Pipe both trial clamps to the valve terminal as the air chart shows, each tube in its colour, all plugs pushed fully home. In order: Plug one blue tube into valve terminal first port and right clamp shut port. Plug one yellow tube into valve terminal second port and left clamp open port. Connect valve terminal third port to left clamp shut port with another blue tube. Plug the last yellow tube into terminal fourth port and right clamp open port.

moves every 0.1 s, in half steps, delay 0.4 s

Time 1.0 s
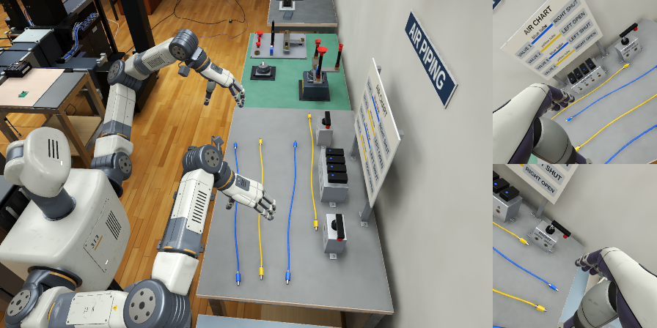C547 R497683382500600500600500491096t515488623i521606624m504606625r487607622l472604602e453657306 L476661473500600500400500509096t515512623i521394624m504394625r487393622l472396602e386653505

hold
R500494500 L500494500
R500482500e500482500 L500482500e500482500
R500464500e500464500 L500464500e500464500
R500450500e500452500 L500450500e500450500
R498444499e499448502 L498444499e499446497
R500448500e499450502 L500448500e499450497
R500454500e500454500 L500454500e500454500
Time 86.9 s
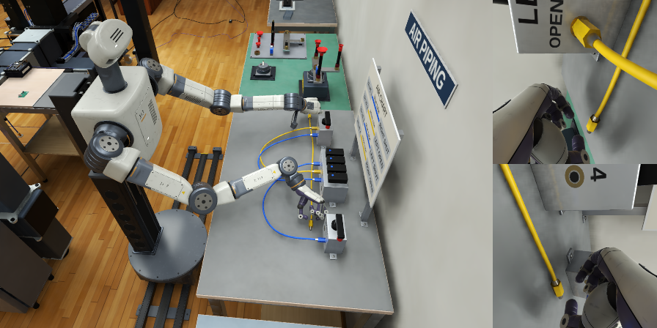C547 R552752414493570429600501491015t517526607i517568608m506543574r490540566l479539559e455719418 L571752574506571571400499510015t517474607i517432608m506456574r490460566l478461559e463720554

hold
hold
hold
Rt500505500i500495500 Lt500495500i501505500
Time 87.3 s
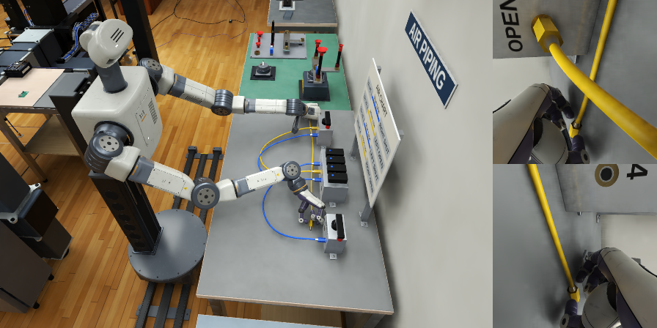C547 R552760414488570430599505489015t517526607i517568608m506543574r490540566l479539559e456717422 L571760574502570571401495508015t517474607i517432608m506456574r490460566l478461559e465718551

L500506500
R500504500i501495500 L500504500
R498500500t500502500i500495500 L498502500t500498500i500505501
R496494500i500495500 L494494501
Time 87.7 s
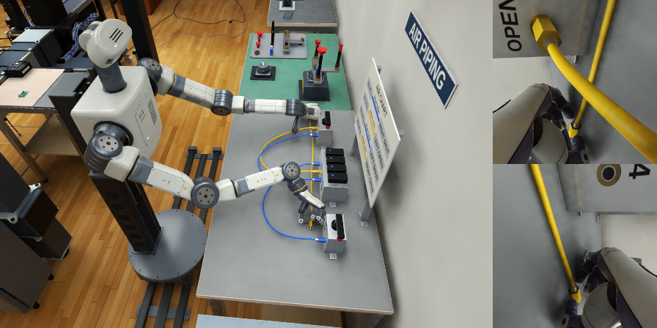C547 R552760414489570430599504489015t517526607i517568608m506543574r490540566l479539559e456717422 L571760574503570571400496508015t517474607i517432607m506456574r490460566l478461559e465718551

R492484501500498502500t500498500i501495500 L486484501500502502500t500503500i501505500
R484474501500494502500t500496500i501495500 L470474503500504500500i501506500
R472470503498492500500i501495500e481522464 L452472504500508500500i501506500
R460472506498492500500i500495500e474528458 L430474506500508500500i500506500
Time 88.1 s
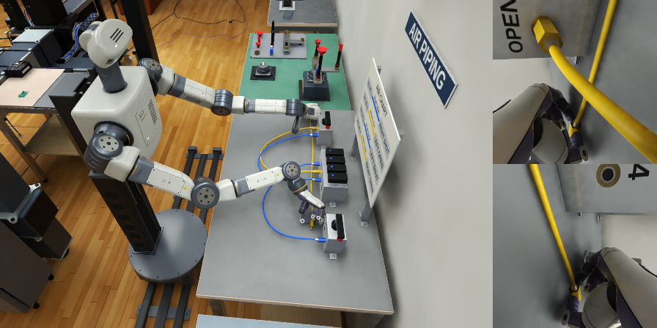C547 R552760414489570430599505489007t517531607i518562608m506543574r490540566l479539559e456717422 L571760573503570571400495508007t517469607i518437608m506456574r490460566l478461559e465718551

R453480508500492502500i500495500 L414480506500510502500t500497499i500502498
R447488509500490502500t500502499i500499499 L400488505500510502500t501492497i501505496m500500498r500499498l501500499
R443492509500490502500t501507498i501496497m500500499r500500499l500500499 L392492506502510502500t500495500i500504500m500500501r500499500l500500501
R439496510498492500500t500505500i500498500m500501500r500500501l500501500 L390494506502508502500t500496501i500503501m500500501
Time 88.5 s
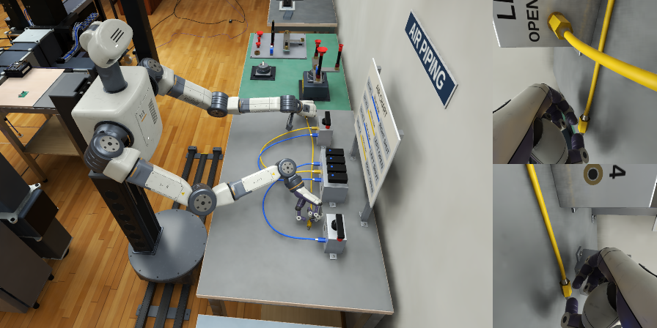C547 R548755414491570429600505493007t517528607i519556608m506543574r490540566l479539559e454720417 L564755574505570571401495512007t517472607i519444609m506457574r490460566l478461559e459724556

R439496510498492500500t500504501i500498501l500500501 L390496508500508502500t500497501r500500501
R441496511500492502500t500504501m500500501r500500501l500500501 L390496508500508502500t500496500
R441496509500492502500t500505500 L390496508500508502500t500496500
R441496509500492502500t500505500 L390496508500508502500t500495500
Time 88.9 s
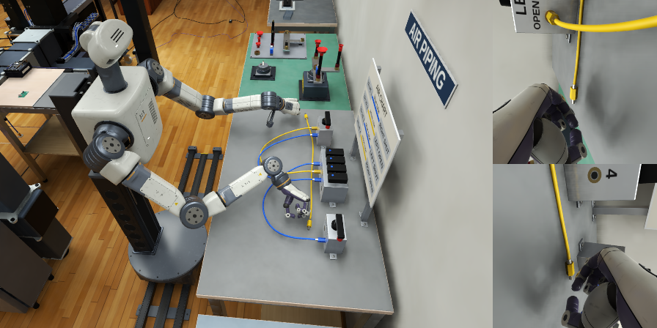C547 R538752416496570429600506500001t518531606i519552606m506543574r490540565l479539559e446727409 L544752575510570571402495520000t518466606i519448607m506457574r490459566l479461559e442735567

R441496509498490502500t500505500 L392498506500508502500t500495500
R443494509498490502500t500505500 L394496504502510502500t500498500
R447494509498488502500t500505500e469510471 L401494499502512502500t500498498i500503498m500500498r500500498l501500498
R460490506498484502500t500502498i500497498m500500499r500500498l500500499e473502466 L424490485500516502500i501504498m500500497r500500497l501500497
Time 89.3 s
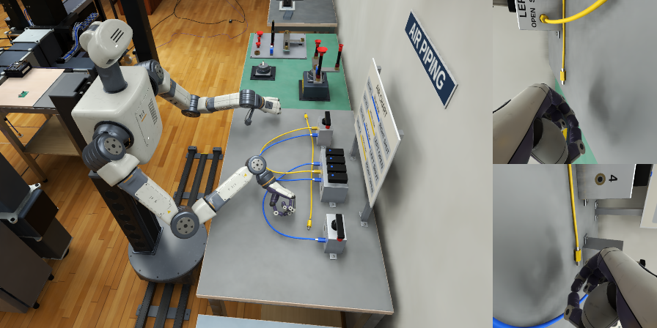C547 R525751418500570428600506506000t518537607i519551608m506543574r490540567l479539560e438733404 L522751576515570570404494526000t518462607i519449608m506457574r490459566l478461560e423741577

R476486500498478502500i501496498m500500497r500500497l500500497 L451488466500522502500m500500497r500500497
R496482496500472502500t501502498r500500497 L489484449502528502500m500500497r500500497l500500498
R513482491498466502500m500500497r500500497l501500497 L520480434502532504500i500502499m500500497l500499498
R529480489498466502500t500503499m500500497l501501498 L552478427502532504500r500499498
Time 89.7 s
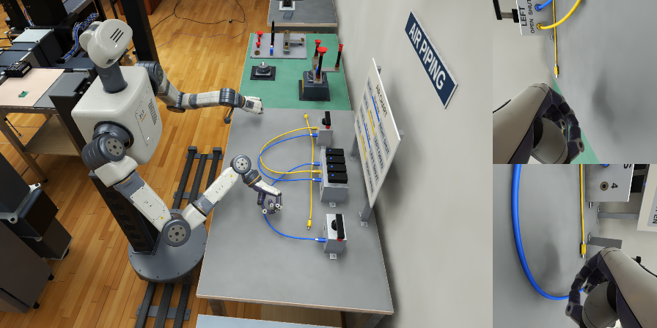C547 R515750420505569428599506513000t517540607i519552608m506543574r490540567l479539560e431737398 L504750576519569570406494532000t517460607i519448608m506457574r490459566l478461560e403740586

R539480488498468502500r500501498l500501498 L569480423502532502500
R541480488500468502500m500500498 L575482425502532502500
R541480488500468502500i500498499 L575480423500532502500
R537484487500472502500t500502499 L569482417500530502500
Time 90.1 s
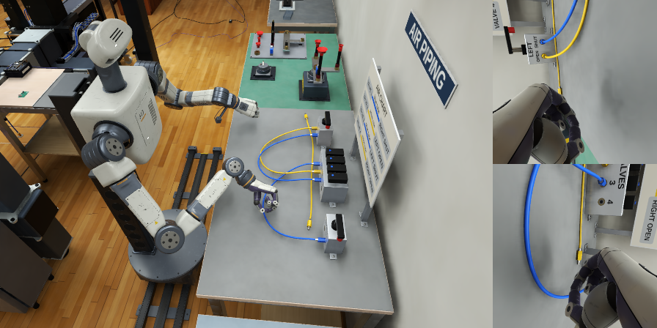C547 R514746419520568430593508535000t518540607i520551608m507543571r490540563l479539556e427735390 L501746565533569565415492552000t517461606i519449608m506457569r490459562l479460556e401738590

R533488487498474502500i500499499 L558488410500526500500t500498499
R525492486498476502500 L543494402500524500500
R521494486500478500500 L534496394500522500500
R519498486500480500500 L528496389500522502500i501501499e552508433
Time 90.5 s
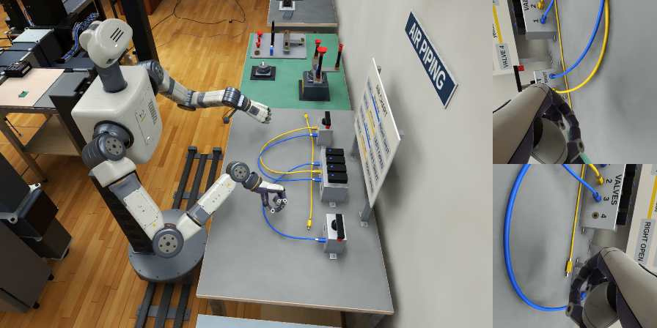C547 R522743418532568434585510552000t517540607i519551608m507543568r490541561l478540555e429730384 L515743551544568559427489567000t517461606i519449608m506457569r490459561l479460555e418737585

R519500486500480502500r500500499 L528498391502520502500
R519498484500480502500 L528498391502520500500t500499499
R519496484500480500500 L528498391500520500500
R517498486500480500500 L526498391500520500500
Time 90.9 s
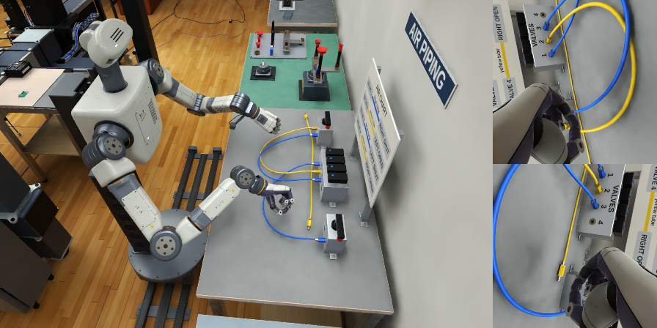C547 R529741415543568441574512567000t517540607i519551608m507543568r490541561l478540555e429726379 L526741528554568550441488580000t517461606i519449608m506457569r490459561l479460555e432738575

R517498486500480502500 L528498389500520500500
R517498486500480502500 L528498389500522500500
R519498484498480500500 L528498391500522502500t501498499e554464453
R519500486498480500500 L528498391500520502500e563446466
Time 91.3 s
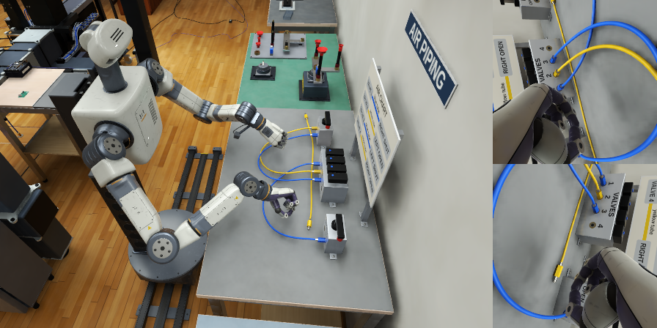C547 R533740412550568447563513576000t517540607i519551608m507543568r490541560l478540555e429722375 L532740506559568543453487587000t517461606i520449607m506457569r490459561l479460555e442738561

R519498486500480502500 L528498393500520500500e558448456
R519498486500480502500 L528498393500520500500
R519500484500478502500 L529500395500522502500
R523508486498476502500 L531506405500524502500
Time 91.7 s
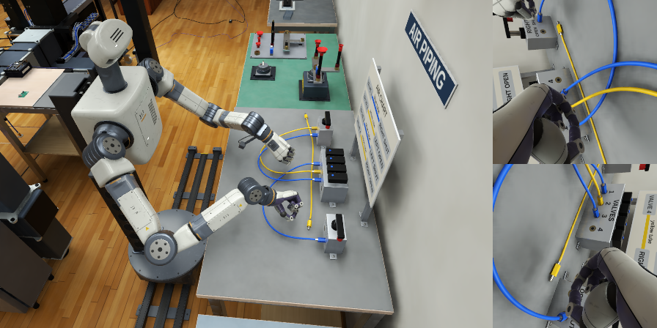C547 R536740410557568454552514584000t517540607i519551608m507543568r490541560l478540555e429719372 L538740482565568534466485593000t517461606i520449607m506457569r490459561l479460555e452733548

R527520487498476502500 L533520427500524502500
R533532493500474500500 L538534452500526500500
R538540497500470500500 L542542474500530500500
R538540497498472502500 L539542488500530502500i500502499
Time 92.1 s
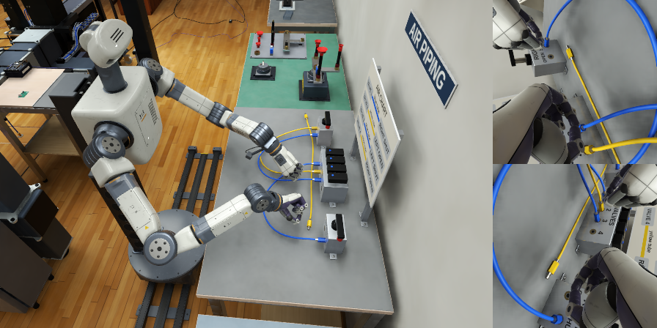C547 R541740407562569462539515591000t517540607i519551608m507543568r490541560l478540555e431715370 L544740460568568526480484597000t518461606i520449607m506457569r490459561l479460555e462724537

R534534497498476502500 L534534495500524502500
R524522498498482500500 L524524500500518502500
R514510499500490500500 L516512501500510500500
R506502499500496500500 Li500502499
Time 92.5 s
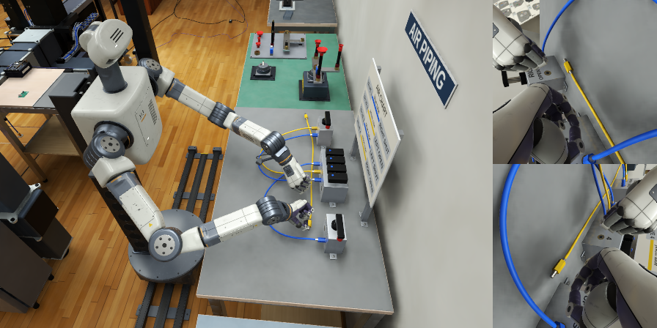C547 R548747406568569474521516597000t517540607i519551608m507543568r490541560l478540555e434713371 L552747451571569513498483599000t518461606i520449607m506457569r490459561l479460555e465718528

Rt501501499
hold
hold
hold
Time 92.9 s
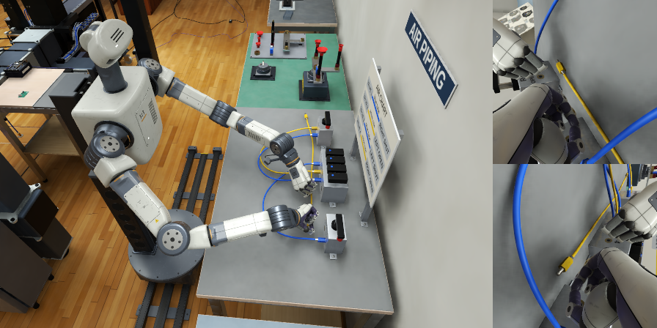C547 R552751406569569481510517598000t517540607i519551608m507543568r490541560l478540555e439713376 L557751450572569506509482598000t518461606i520449607m506457569r490459561l479460555e467714526

Rt500502499
hold
L502500500500502500500
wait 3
R492492501500502500500 L492492499500496500500i500501499
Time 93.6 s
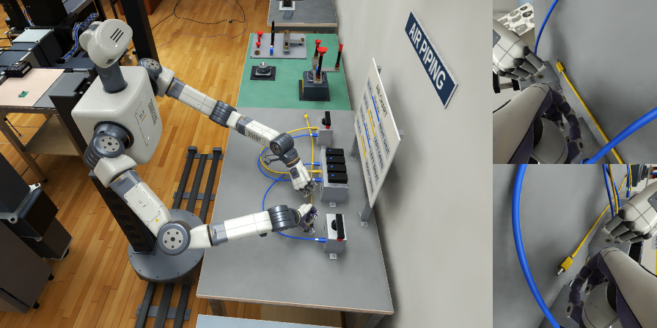C547 R552751406570569481510517598000t518539606i519551608m507543568r490541560l478540555e440713376 L557751450572569506509483598000t518461606i520449607m506457569r490459561l479460555e467714526

R484482501500508500500t500498500i500503500m500500501r500500501l501500501 L482482502500490500500t500502500i500497500m500500501r500500501l500501501
R472470503500516498500t500491500i499512500m500499503r500499503l501499502 L473470513498482498500t500509502i499488501m500500502r500501503l500501503
R466462505502522498500t500487501i498516500m500500505r500498504l500498503 L468462527498476498500t500513501i498484501m500501504r500502504l501502503
R469464509502526498500t500488500i498514500m500500505l500499503 L472464549498470498500i498487500m500500505r500501503l501501503
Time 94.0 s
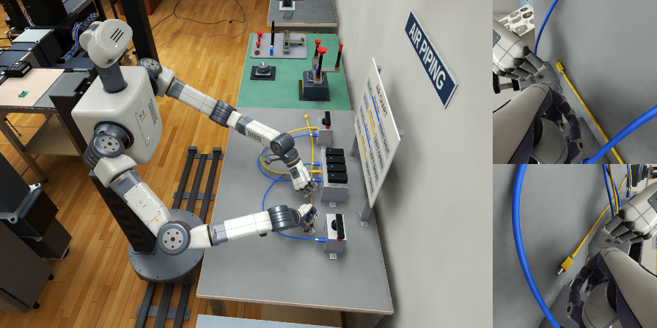C547 R552751406569569481510517598000t518539606i519551608m507543568r490541560l478540555e440713376 L557751450572569505509483598000t518461606i520449607m506457569r490459561l479460555e467714526

R479472510504530498500t500494500i499507500r500500502 L483472572498466498500r500500502
R489486511504534498500 L497486595496464498500
R495494514504534498500r500501501l500500501 L506492608496464496500
R497496514502534498500i500499500 L510496614498462496500
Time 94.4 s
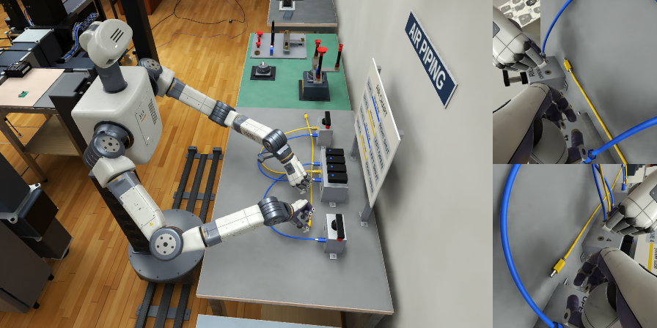C547 R547744406567569473522516596009t517529607i518564608m507543572r491539564l479539557e435712372 L551744454571569514496484599009t518471607i518436608m506457572r490460565l479461558e466718530

R499494512502536496500 L509496616498462498500t499500500
R499494512502536496500 L508496614498462498500
R499496512502534496500 L511496616498462496500
R499496512502534496500 L510496614498462496500
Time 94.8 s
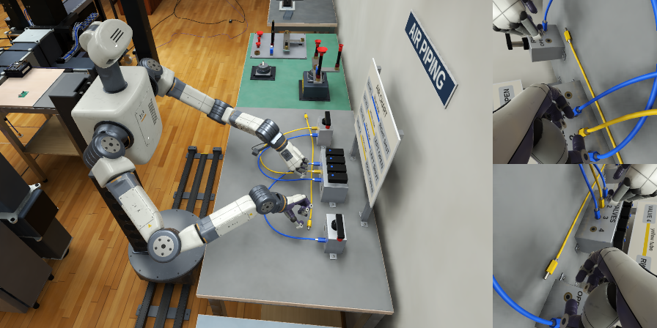C547 R544741408561568460543513589015t518526607i517569608m507543574r491540565l479539559e433714371 L550741474567568529471487595014t518474607i517432608m506457574r490460566l479461560e462723541

R499496512504534498500 L508496614498462498500
R499494512504536498500 L508494614498462498500
R499494512502534498500 L510496614498462498500
R499496514502534496500 L511496616498462496500
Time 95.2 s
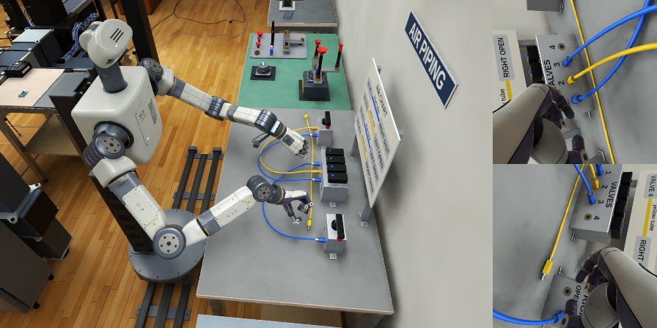C547 R544740410551568447564511576015t518526607i517568608m507543574r491540566l479539559e435719377 L552740498559568545447490584015t517474607i517432608m506457574r490460566l479461560e458726552

R501496512502534496500 L511496616498462496500
R499496512502534498500 L511496616498464498500
R499496512502534498500 L511496618498464498500
R501496512502534498500 L511496616498462496500
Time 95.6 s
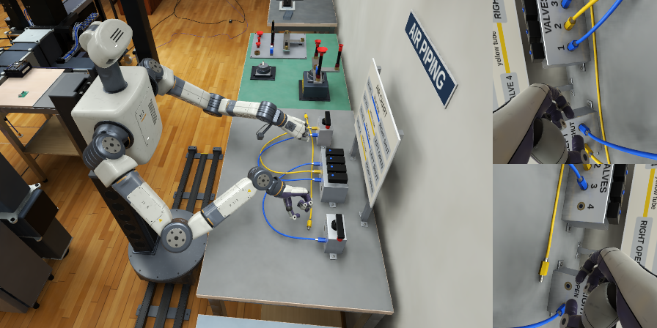C547 R543739412539568438581508559015t518526607i517568608m507543574r491540566l479539559e438722384 L553739522546568557427493567015t517474607i517432608m506457574r490460566l479461560e455727560

R501496510502536498500 L511496616498462496500
R503496510502536498500 L512498611498462498500
R505504510502534496500 L516502607498462498500
R516520505502532496500 L526518582498464496500
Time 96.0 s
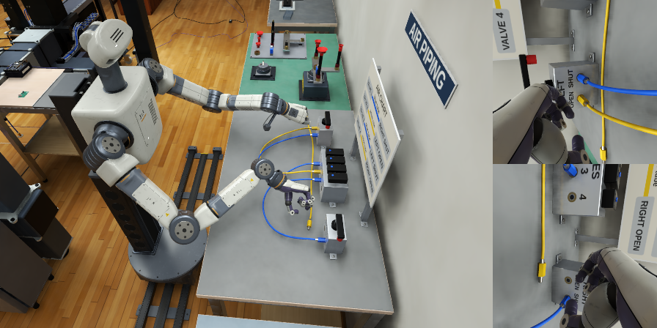C547 R542738414524569432593505538015t518526607i517568608m507543574r491540566l479539559e442724393 L555738546531569566412495546015t517474607i517432608m506457574r490460566l479461560e453727566

R526536502502532498500 L533534555498466496500
R536550499502530498500 L543550526498468498500
R540556496502524498500 L545556508500472498500
R534546497500518498500 L536546495500482498500
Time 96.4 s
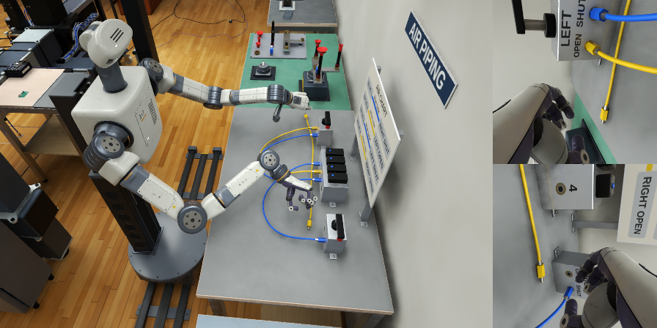C547 R542739416509570429599502514015t518526607i517568608m507543574r491540566l479539559e447724402 L557739568514570570402498521015t517474607i517432608m506457574r490460566l479461560e453724570

R522530498500512498500 L524530494500488498500
R510514499 L512514495
L504504498
hold
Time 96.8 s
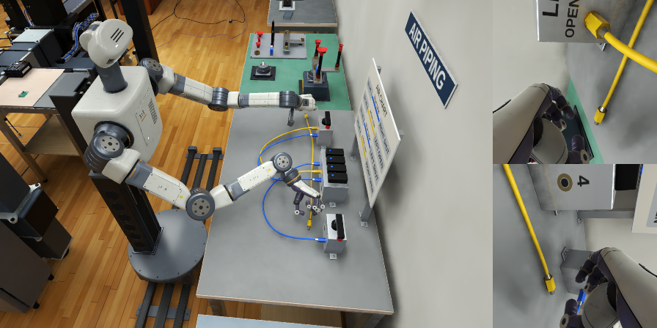C547 R548747416497571429600501496015t518526607i517568608m507543574r491540566l479539559e453721413 L563747574500571571400499501014t517474607i517432608m506457574r490460566l479461560e460721562

hold
R500506498500504502500 L502508500500500502500
R500514496502512504500 L502516500500498504500
R502524496503518506500 L504526500501498506500
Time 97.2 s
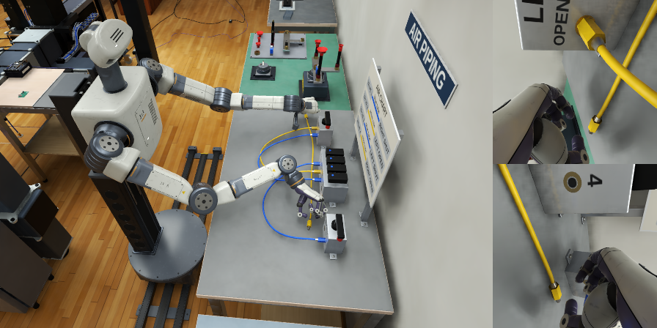C547 R551751415493570429600500491015t518526607i517568608m507543574r491540566l479539559e455719417 L566751573497571570400500496014t517474607i517432608m506457574r490460566l479461560e463718557

R501532494503520508500 L504532502501498506500
R500534496501516506500 L504534502
R500528498 L502530502498500504500
R500520500500502500500 L500522500498500502500
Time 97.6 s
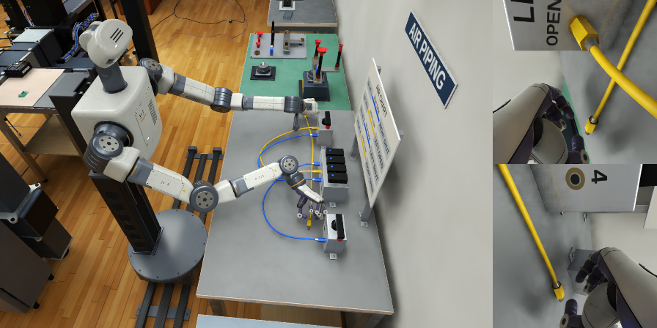C547 R551753415489571431599502485015t518526607i517568608m507543574r491540566l479539559e456718419 L567753573495571571400498495014t517474607i517432608m506457574r490460566l479461560e464718556

R500512500e506492499 L500512500
R500508500e506494497
Re502498496
R500506500500500502500 L500508500
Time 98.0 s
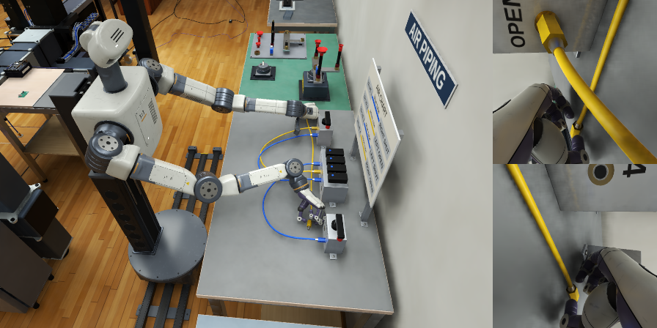C547 R551759414480571432597505477015t518526607i517568608m507543574r491540566l479539559e459713425 L567759574493570571400495495014t517474607i517432608m506457574r490460566l479461560e466716553

hold
hold
Rt500505500i501496501 Lt501495500i501504501
hold
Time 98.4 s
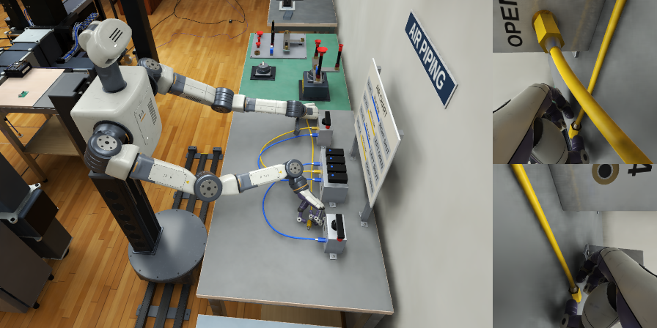C547 R551760414480571432597504477015t518526607i517568607m507543574r491540566l479539559e459712425 L567760574493571570400495494014t517474607i517432607m506457574r490460566l479461560e466716552

Ri501495500 Li500505501
Rt500502500i500495500 L498508500i500505500
Ri500495500 Li501505500
Rt500498500i501495501 Lt500503500i501505500
Rt500496500i501495501 Li501505500
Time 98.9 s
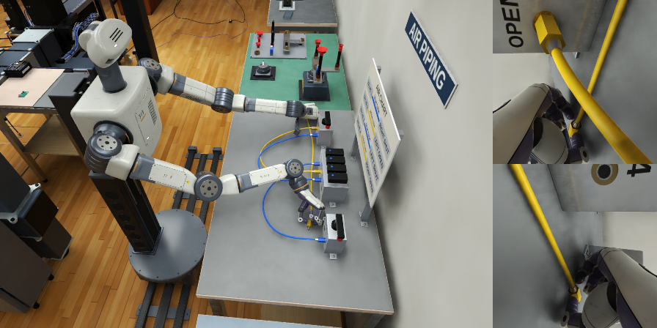C547 R551760414480571432597505477009t518530607i518565608m507543574r491540566l479539559e459712425 L567760574493571570400496495009t518470607i518434608m506457574r490460566l479461560e466716553

Ri501495500 Li500505500
Ri501495500 Li500505500
Ri500495500 Li501505500
Ri500495500
